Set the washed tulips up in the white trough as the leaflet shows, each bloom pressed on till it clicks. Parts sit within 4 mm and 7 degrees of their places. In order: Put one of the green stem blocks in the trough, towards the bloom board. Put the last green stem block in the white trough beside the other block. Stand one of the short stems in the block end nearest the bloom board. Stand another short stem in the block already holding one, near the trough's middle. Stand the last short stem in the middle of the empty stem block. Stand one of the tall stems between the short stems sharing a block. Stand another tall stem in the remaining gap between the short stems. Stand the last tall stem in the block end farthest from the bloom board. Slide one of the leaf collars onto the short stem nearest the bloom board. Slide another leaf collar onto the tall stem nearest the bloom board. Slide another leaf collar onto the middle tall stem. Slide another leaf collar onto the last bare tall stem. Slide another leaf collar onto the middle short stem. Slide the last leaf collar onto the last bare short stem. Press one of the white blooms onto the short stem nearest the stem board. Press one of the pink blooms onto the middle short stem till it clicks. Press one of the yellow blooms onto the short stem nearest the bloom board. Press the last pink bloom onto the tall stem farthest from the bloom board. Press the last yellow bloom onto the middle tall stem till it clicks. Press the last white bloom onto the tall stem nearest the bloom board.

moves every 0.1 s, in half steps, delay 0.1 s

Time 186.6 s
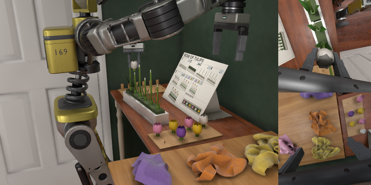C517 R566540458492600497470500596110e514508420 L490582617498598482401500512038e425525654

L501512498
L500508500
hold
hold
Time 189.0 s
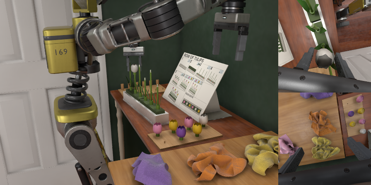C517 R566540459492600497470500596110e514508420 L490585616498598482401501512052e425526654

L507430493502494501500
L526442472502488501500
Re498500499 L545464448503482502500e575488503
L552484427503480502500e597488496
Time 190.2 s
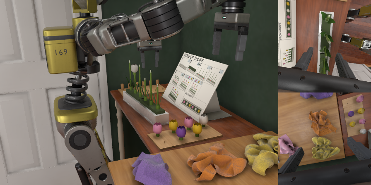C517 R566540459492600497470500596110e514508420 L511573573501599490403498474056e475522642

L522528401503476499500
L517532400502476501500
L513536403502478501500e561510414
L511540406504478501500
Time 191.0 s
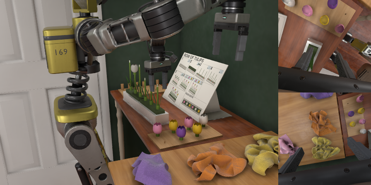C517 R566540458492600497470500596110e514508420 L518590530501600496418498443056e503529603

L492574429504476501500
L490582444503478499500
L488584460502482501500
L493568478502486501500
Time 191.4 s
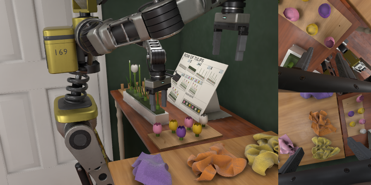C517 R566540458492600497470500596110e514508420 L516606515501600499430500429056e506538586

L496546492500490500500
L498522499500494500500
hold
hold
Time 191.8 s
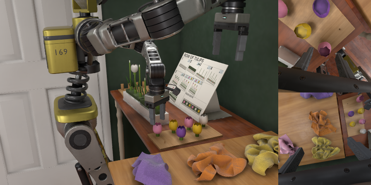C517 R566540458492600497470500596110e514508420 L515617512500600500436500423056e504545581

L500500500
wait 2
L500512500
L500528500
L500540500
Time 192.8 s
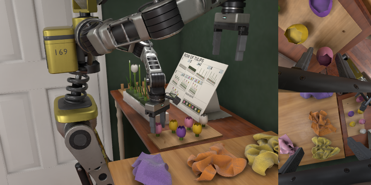C517 R566540458492600497470500596110e514508420 L515627512500600500436500423056e503550579

hold
hold
hold
L500500500500500500460
L500500500500500500460
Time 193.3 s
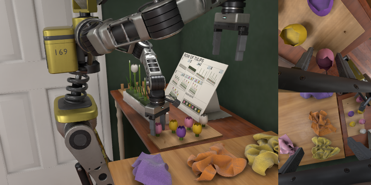C517 R566540458492600497470500596110e514508420 L515629512500600500436500423056e502551579

L500500500500500500460
L500500500500500500490
L500500500500500500490
L500500500500500500490
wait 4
L500482500
L499462502
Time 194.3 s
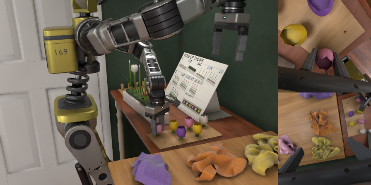C517 R566540458492600497470500596110e514508420 L515629512500600500436500424038e502551579

L486444510
L473434522
L461436543500498500500
L453446562
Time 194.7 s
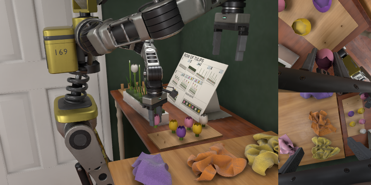C517 R566540458492600497470500596110e514508420 L512617514500600500436500423038e504545584

L454452575502498501500
L459456581502498501500
L466458586
L472458587502498501500
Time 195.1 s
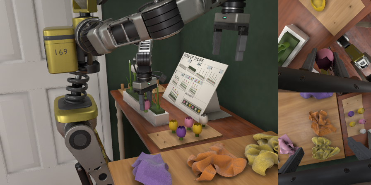C517 R566540458492600497470500596110e514508420 L502606530501600500437500422038e503538601

L478458589
L482458590501498503500
L488458591
L493458592502498501500
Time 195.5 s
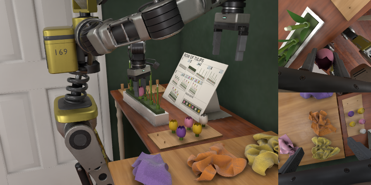C517 R566540458492600497471500596110e514508420 L497597549500600500438500422038e495531621

L500458592e429460580
Re500500500 L506458591500498500500e420462574
L515460585500498500500
L520466577502498501500
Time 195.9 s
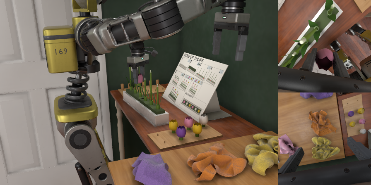C517 R566540458492600497470500596110e514507420 L497587570500600500439500421038e478523639

L521474558502498501500
L520484535
L513492516
hold
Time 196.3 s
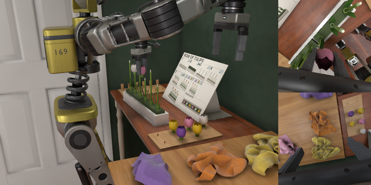C517 R566540458492600497471500596110e514508420 L501581583500600500440500420038e467520646

L500500500
hold
hold
Re502506504 L507504507
L514508512
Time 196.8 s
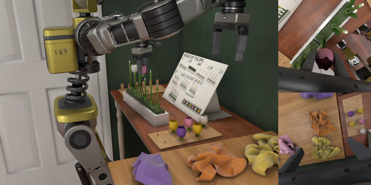C517 R566540458492600497470500596110e514508420 L502581583500600500440500420038e467520646

L512512511
L507514505
L502514501
L500512500
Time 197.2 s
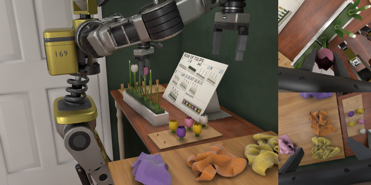C517 R566540458492600497471500596110e515508421 L504583585500600500440500420038e467522647

L500508500
hold
hold
L500508500
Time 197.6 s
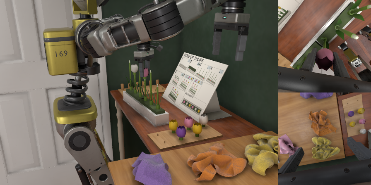C517 R566540458492600497470500596110e514508421 L504585585500600500440500420038e467523646

L500516500
L500516500
L498518499
L497520501
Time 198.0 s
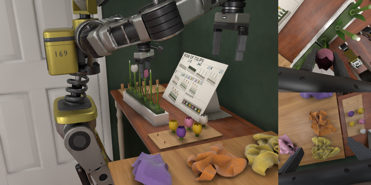C517 R566540458492600497470500596110e514508421 L504586585501600500440501420038e467523646

hold
hold
L497510501
L497502501499500502514
L497502501
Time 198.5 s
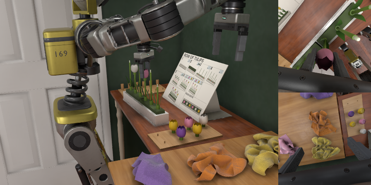C517 R566540458492600497471500596110e514508421 L504586585501600500440501420038e467524646

hold
hold
hold
hold
L500480500
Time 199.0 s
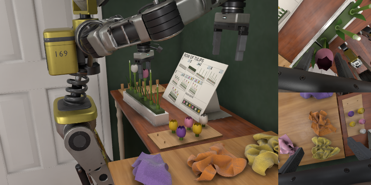C517 R566540458492600497471500596110e514508421 L504587585500600500440500420052e467524647

L500458500
L501436498500502500500
L503426492500504500500
L515440467498508499500e527462482
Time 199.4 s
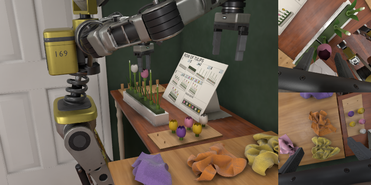C517 R566540459492600497470500596110e514508421 L504576585501600500439500421052e466520647

L527466439497512498500e555474465
L536490418497516498500e574492451
L540508406495518497504e581500439
L542520403495518497500e578508432
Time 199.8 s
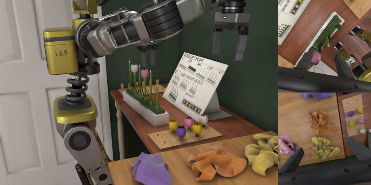C517 R566540458492600497470500596110e514508421 L510570570502600497431500427052e477515639

L542526403495518497500e571512428
L541534404495518497500e564516425
L540540406495518497500
L540546409493518495500
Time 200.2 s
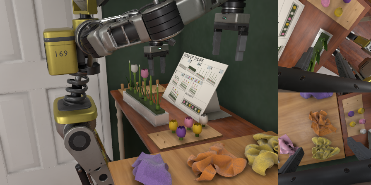C517 R566540458492600497471500596110e514508421 L519576549503600494422499438056e493517623

L538552412493518495500
L536562418495518497500
L535570424496518495500
L530580435495518494500
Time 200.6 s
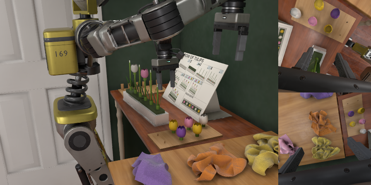C517 R566540458492600497470500596110e514508421 L527588530504599490414498449056e503525606

L524588446493518495500
L518594459493518495500
L514592473496516495500
L506574487496512495500
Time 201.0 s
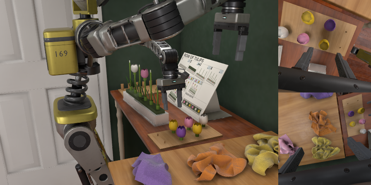C517 R566540458492600497470500596110e514508421 L532608519505599485408499461056e505536594

L502550497497508498500
L502524501498504499500
L502508501
hold
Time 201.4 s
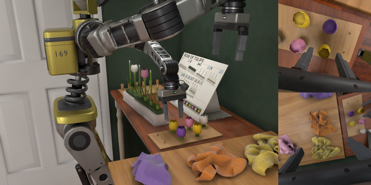C517 R566540459492600497470500596110e514508421 L533617517506598484406500466056e504543591

hold
hold
L500512500
L500528500
L500540500
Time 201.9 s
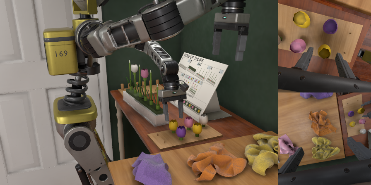C517 R566540458492600497470500596110e514508421 L533618518506598484406500466056e504544591

L498546499
L500540500
L500530500
L500514500
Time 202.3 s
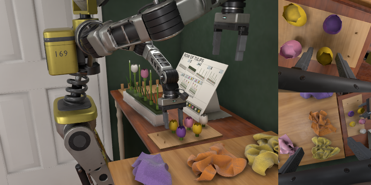C517 R566540458492600497470500596110e514508421 L533627518506598484406500466056e503549589

hold
L500500500
L500500500500500500460
L500500500500500500460
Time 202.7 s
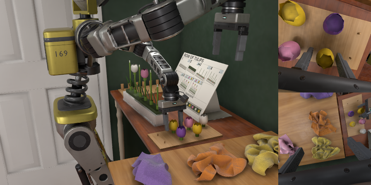C517 R566540458492600497470500596110e514508421 L533629518506598484406500466056e503550589

L500500500500500500460
L500500500500500500490
L500500500500500500490
L500500500500500500490
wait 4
L500482500
L500458500
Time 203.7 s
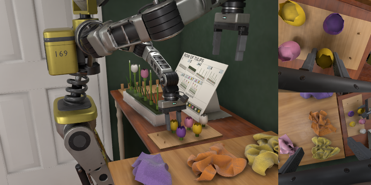C517 R566540458492600497470500596110e514508421 L533629518506598484406500466038e503550589

L499432502
L498412503500498500500
L496402509
L494400515502498501500
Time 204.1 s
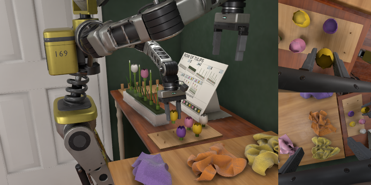C517 R566540458492600497470500596110e514508421 L533615518507598483406500466038e504542592

L489404527501496503500
L481408538
L476418554500498500500
Re500498500 L470430565500498500500e477452569
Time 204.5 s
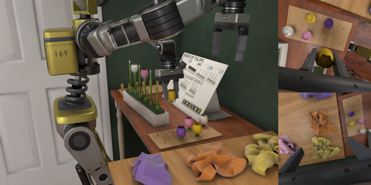C517 R566540458492600497471500596110e514508421 L530593524506598484407500464038e504530601

L466446578500496500500
L463462586
L462480588501498503500
L462494583501498503500
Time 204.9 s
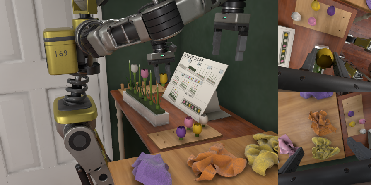C517 R566540458492600497471500596110e514508421 L523580540508598484408501462038e497522618

L470504565
L482510541
L492508519
L498504506
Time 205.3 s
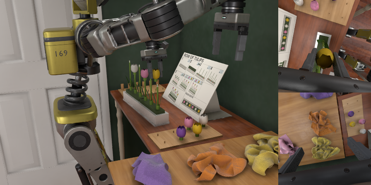C517 R566540459492600497470500596110e514508421 L516580554507598484408500461038e487522631

hold
hold
hold
L507502490
L512506482
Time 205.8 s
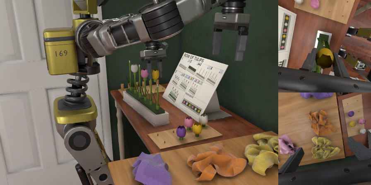C517 R566540458492600497471500596110e514508421 L516581555507598484408500461038e487522632

L510512485
L506514492
L502514497
L501514498
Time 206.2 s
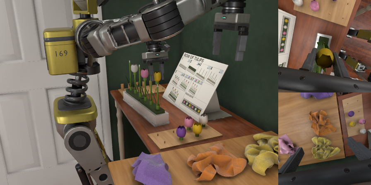C517 R566540458492600497471500596110e514508421 L518583552506598484408500461038e489524629

L500508500
hold
hold
L500508500
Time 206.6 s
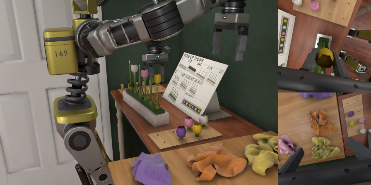C517 R566540458492600497470500596110e514508421 L518585552507598484408500461038e489525629

L500514500
L500518500
L497518501
L497518501
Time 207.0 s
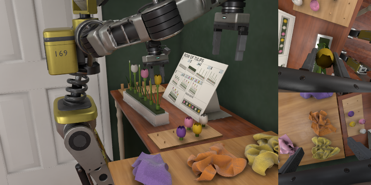C517 R566540458492600497470500596110e514508421 L518586552508598484408500461038e489526629

hold
hold
L497508501
L497502501501500503514
L497500501
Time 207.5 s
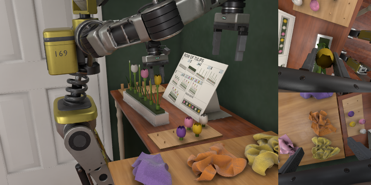C517 R566540458492600497471500596110e514508420 L518586552508598484408501461038e489526629

hold
L500500500500500500500
hold
hold
L500480500
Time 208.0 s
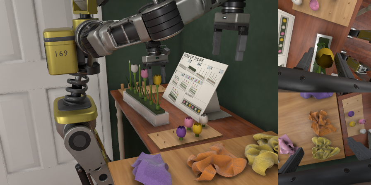C517 R566540458492600497471500596110e514508421 L518586552507598484408500461052e489526629

L500458500
L501436498500498500500
L506428495500494500500e502456494
L524446480500490500500
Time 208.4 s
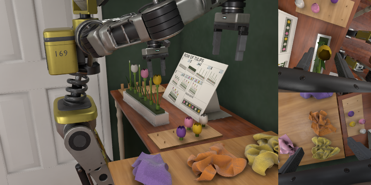C517 R566540459492600497470500596110e514508421 L518576552507598484409500459052e489522629

L546474461500488500504
L563506446502484501500
L572528438500482500500
L572548438498482499500
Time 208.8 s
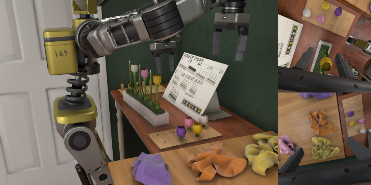C517 R566540458492600497470500596110e514508421 L529572543508599485413500450056e496517620

L567560441500480500500
L561572447501480498500
L553582454499482497500
L544592464499482497500
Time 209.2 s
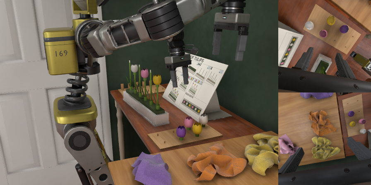C517 R566540458492600497470500596110e514508421 L543586530510599487422500438056e504524603

L535600473499480497500
L524602480498480499500
L515596489498482499500
L508576496501488498500
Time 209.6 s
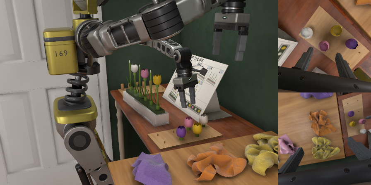C517 R566540458492600497470500596110e514508421 L550607524512599488431499427056e506536591

L501552498501492498500
L500526500
L500508500498498499500
hold
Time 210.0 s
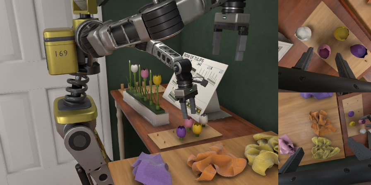C517 R566540458492600497470500596110e514508421 L551617524513598489435500424056e505542588

hold
hold
L500512500
L500526500
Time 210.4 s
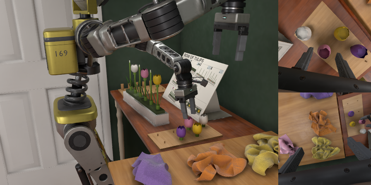C517 R566540458492600497470500596110e514508421 L551617524514598489436500423056e505542588

L500540500
L500548500
L500542500
L500528500
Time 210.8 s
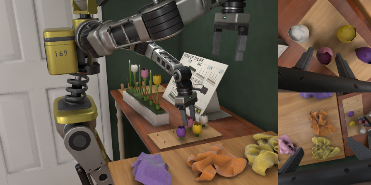C517 R566540458492600497471500596110e514508421 L551626524513598489436500423056e504547586

L499514502
hold
L500500500
hold
L501500498500500500460
